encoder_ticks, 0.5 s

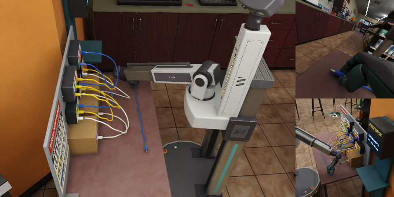R joints 30 67 205 -39 -93 151, 484 -411 767, -4 -31 -95, -97 -20 11, 10, tips 16 33 121, 24 60 122, 7 58 123, -8 29 70, -16 30 60. Torso joints 707. Base. Camera 389 1241 2095, -1 -75 -66, -100 -4 6
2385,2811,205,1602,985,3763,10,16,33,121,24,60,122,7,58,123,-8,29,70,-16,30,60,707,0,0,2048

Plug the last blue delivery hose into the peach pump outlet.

2476,2877,150,1697,1105,3627,0,18,51,115,23,51,119,6,49,119,-8,29,64,-17,31,57,707,0,0,2048
